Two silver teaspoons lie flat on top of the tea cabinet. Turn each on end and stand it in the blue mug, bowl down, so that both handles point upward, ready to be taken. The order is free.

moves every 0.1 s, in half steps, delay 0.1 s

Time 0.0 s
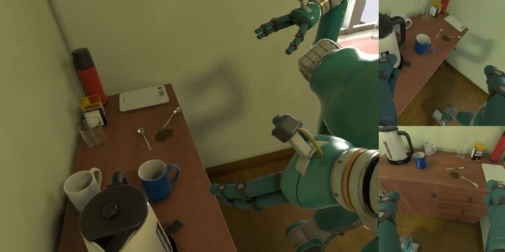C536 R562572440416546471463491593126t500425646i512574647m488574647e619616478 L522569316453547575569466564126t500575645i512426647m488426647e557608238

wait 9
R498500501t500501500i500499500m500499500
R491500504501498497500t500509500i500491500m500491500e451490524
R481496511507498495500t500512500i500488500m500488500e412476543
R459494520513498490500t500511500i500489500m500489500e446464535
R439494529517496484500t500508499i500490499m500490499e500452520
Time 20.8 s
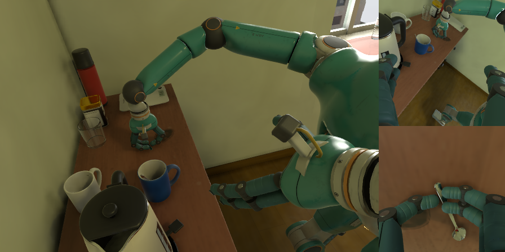C536 R454646416498600509403500475005t500487629i512509630m488508629e517562443 L522569316453547575569466564126t500575645i512426647m488426647e556608238

Rt500494500
Rt500497500m500507501
hold
hold
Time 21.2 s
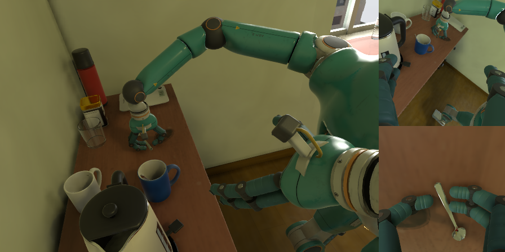C536 R454645416498600508403500475022t500480629i512519630m488518630e517562443 L522569316453547575569466564126t500575645i512426647m488426647e556608238

hold
hold
R501500502500488500500
R501500502499476498500e502506510 Le501500502
R500502504497472499500
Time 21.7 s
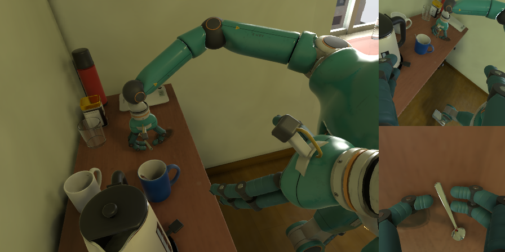C536 R454645416498600508404500474023t500479629i512520630m488519630e517562444 L522569316453547575569466564126t500575645i512426647m488426647e556608238

R500506504497474499500
R501508502499484498500
R500508500
hold
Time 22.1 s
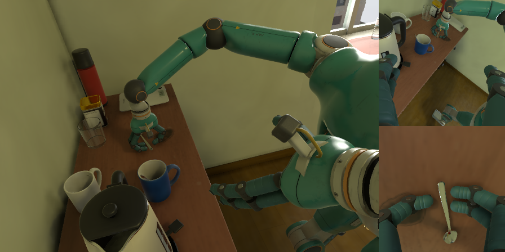C536 R454646416497600506411500455023t500479629i512520630m488519630e518563445 L522569316453547575569466564126t500575645i512426647m488426647e556608238

R503504501500500500500i500500501
R503504501
hold
hold
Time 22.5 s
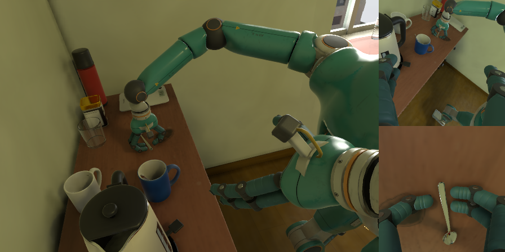C536 R454646416496600506411500455023t500479629i512519630m488519630e518563445 L522569316453547575569466564126t500575645i512426647m488426647e556608238

R501504502497502499500i500501502
R501504502497502497500t500504500i500497501m500496500
R501504502497502497500t500505500i500496501m500495500
Ri500496501m500495500
Rt500503500i500496501m500495500
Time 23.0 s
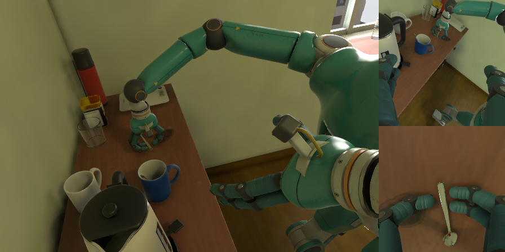C536 R454647416498600504410499456018t500482629i512517630m488517631e518563446 L522569316453547575569466564126t500575645i512426647m488426647e556608238

Rt500503500i500496501m500495500
Rt500503500i500496501m500495500
Rt500503500i500496501m500495500
Rt500504500i500496501m500495500
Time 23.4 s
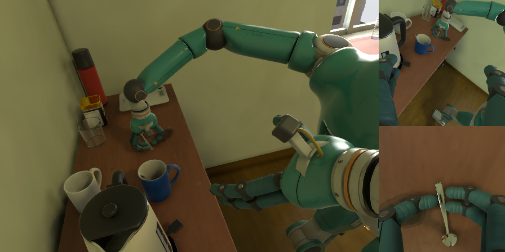C536 R454647416498600504410499456009t500486629i512513630m488511631e518563446 L522569316453547575569466564126t500575645i512426647m488426647e556608238

Rt500504500i500496501m500495500
Rt500499500i500496501m500501500
Ri500495501m500501500
Rt500502499i500500499m500498499
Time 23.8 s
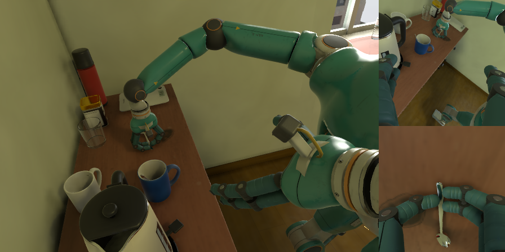C536 R454646416498600504410499456003t500488630i512508631m488508631e518563446 L522569316453547575569466564126t500575645i512426647m488426647e556608238

Rt500505498i500500499m500496498
Rt500507496i500499498m500495497
Rt500506497m500496498
hold
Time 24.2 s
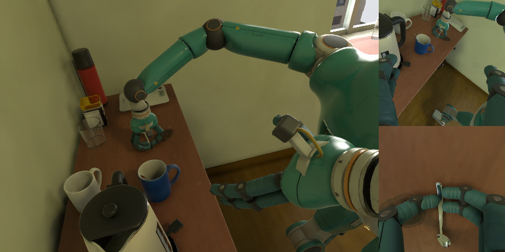C536 R454647416498600504410500456002t500488629i512508630m488507630e518563446 L522569316453547575569466564126t500575645i512426647m488426647e556608238

R500502500
R500494500
R500486500
R500476500
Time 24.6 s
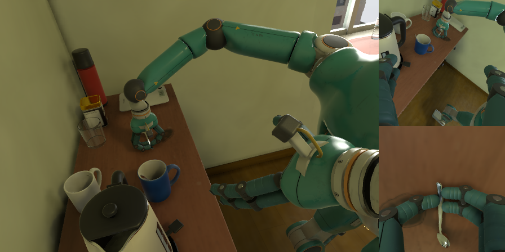C536 R454646416498600504410500456001t500489630i512508629m488506630e518563446 L522569316453547575569466564126t500575645i512426647m488426647e556608238

R500468500
R500462500
R500462500
R500474500
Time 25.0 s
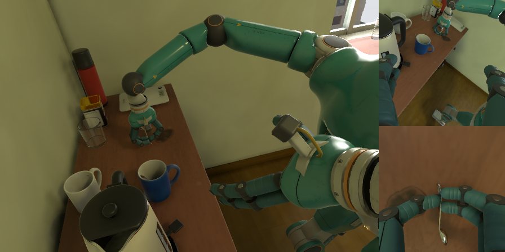C536 R454640416498600504410500456000t500490629i512507629m488505629e519560447 L522569316453547575569466564126t500575645i512426647m488426647e556608238

R500492500
hold
hold
R499490498498502501500
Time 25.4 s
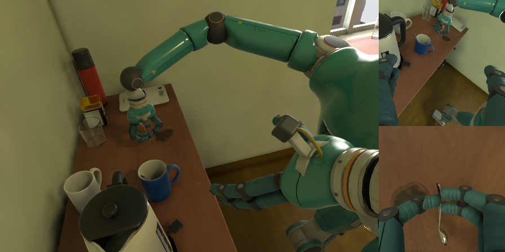C536 R454637416498600504410500456000t500490629i512507629m488505629e519559447 L522569316453547575569466564126t500575645i512426647m488426647e556608238

R500476496493506503500e506498515
R502456490485510506500
R504440485480516509500
R507420471474520510500t500505496i500498501m500498500
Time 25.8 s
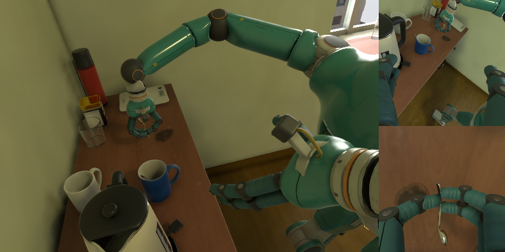C536 R454630415495600497408494461000t500490629i512507629m488505629e521558450 L522569316453547575569466564126t500575645i512426647m488426647e556608238

R509410457467524510500
R509410446463526510500
R512414438460528509500
R513422431459528505500
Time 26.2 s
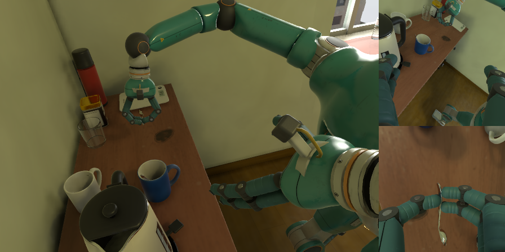C536 R456611404485595474404480482000t500490629i512507630m488505630e528552457 L522569316453547575569466564126t500575645i512426647m488426647e556608238

R513428422458526503500e521498523
R514438417456524504500i500497499m500497500
R515448415455524502500
R516456412452524500500
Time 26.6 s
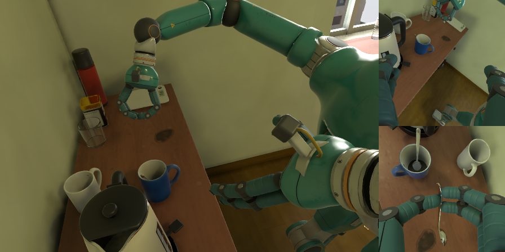C536 R459595387475583450403475508000t500490629i512507630m488505630e532551462 L522569316453547575569466564126t500575645i512426647m488426647e556608239

R517464409449524499500
R517476414448522497500
R515486421447520495500
R512498438454516494500
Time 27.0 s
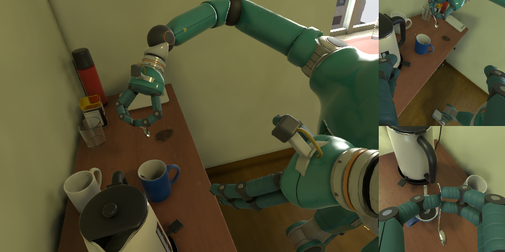C536 R463588370467564430406484530000t500490629i512507630m488505630e534551464 L522569316453547575569466564126t500575645i512426647m488426647e556608239

R508504455461510495500
R505506472472506497500e497504499
R502506486484504498500
R501502493493502499500
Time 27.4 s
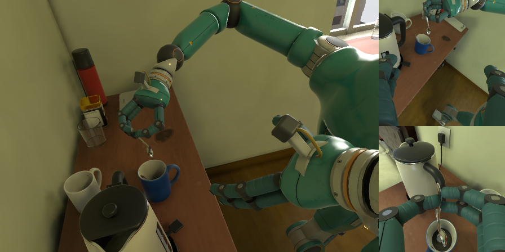C536 R464588359462542418409499541000t500490629i512507630m488505630e533553464 L522569316453548575569466564126t500575645i512426647m488426647e556608238

hold
hold
hold
R498508501
R496518500t500505497i500497498
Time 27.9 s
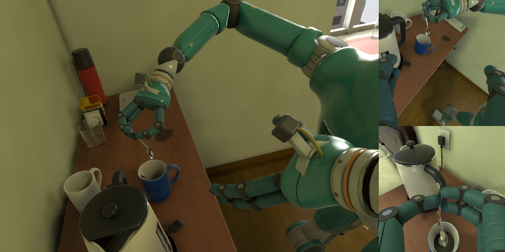C536 R464588358462541417409500542000t500490629i512507630m488505630e533553464 L522569316453547575569466564126t500575645i512426647m488426647e556608238

R494536501e493504494
R496552502e490510493
R499564503e490520498
R501570502
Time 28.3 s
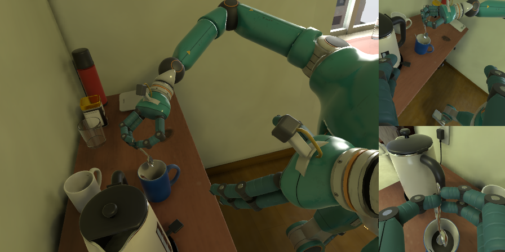C536 R463597358462541417409500542000t500490629i512506630m488505630e531554463 L522569316453547575569466564126t500575645i512426647m488426647e556608238

R501566502
R502562504
R502550504
R501538502
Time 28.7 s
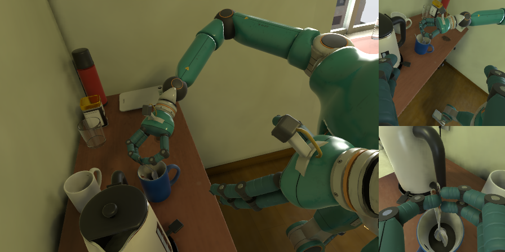C536 R463611359462541417409500542000t500490629i512506630m488505630e529561463 L522569316453548575569466564126t500575645i512426647m488426647e556608238

R500524500503500501500
R500514500t500504498i500498499
Rt500501500i500499500m500499500
Rt500499500i500501500m500501500
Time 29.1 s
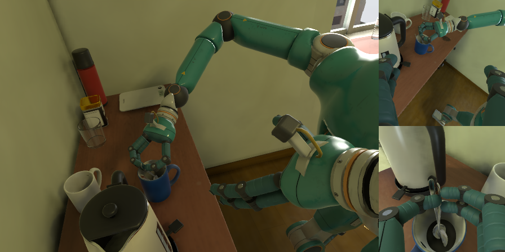C536 R463615359461541418409500542000t500490629i512506630m488505631e528563462 L522569316453547575569466564126t500575645i512426647m488426647e556608238

Rt500498500i500502500m500502500
Rt500497500i500504500m500504500
Rt500496500i500505500m500505500
Rt500495500i500507500m500509500
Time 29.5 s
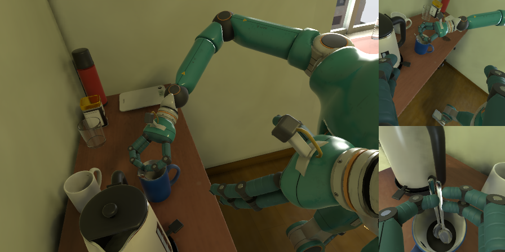C536 R463615359461542418409500542004t500488630i512509630m488508631e528563462 L522569316453547575569466564126t500575645i512426647m488426647e556608238

hold
hold
Rt500499500i500502501
hold
hold
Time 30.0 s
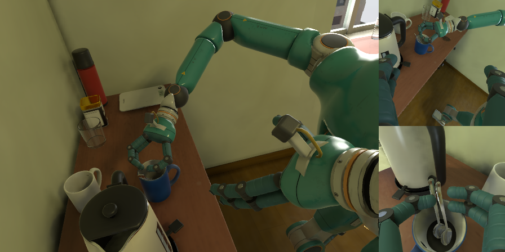C536 R463615359461542418409500542016t500483629i512516631m488516631e528562462 L522569316453547575569466564126t500575645i512426647m488426647e556608238

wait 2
R502492504t500496500i500504500m500504500
R504482509t500494500i500506500m500506500
R505462517
R508448523501500497500t500498500
R511448519507498495500t500491501i500509500m500509500
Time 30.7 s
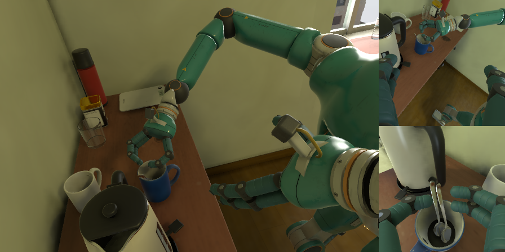C536 R464613360461542418409500542024t500479629i512520631m488520631e530559463 L522569316453547575569466564126t500575645i512426647m488426647e556608238

R506454515511498495500t500486505i500517508m500517508
R504458514513500494500t500486507e517454495
R505458515516500493500e520456496
R507448521522500490500t500496503e523450492
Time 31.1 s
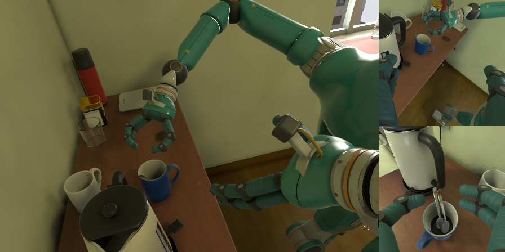C536 R466601364464548420409500541052t500466634i512535637m488535637e534548463 L522569316453547575569466564126t500575645i512426647m488426647e556608239

R510434526529502487500e527442486
R510438526529502487500
R508450523526502489500
R506466515517502490500t500499500
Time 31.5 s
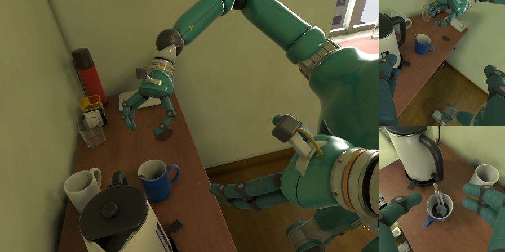C536 R469590370468565431409500542059t500462637i512538639m488538639e539538461 L522569316453547575569466564126t500575645i512426647m488426647e556608238

R504478509512500493500
R502488504505500498500
hold
hold
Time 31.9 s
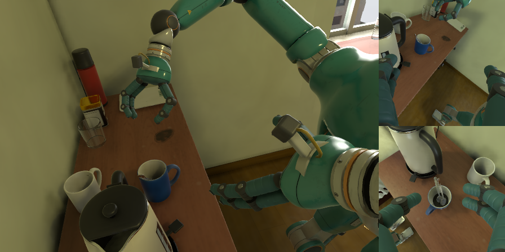C536 R470585373472573438409500542060t500461637i512538639m488538639e541534459 L522569316453547575569466564126t500575645i512426647m488426647e556608239

R500500500
hold
hold
hold
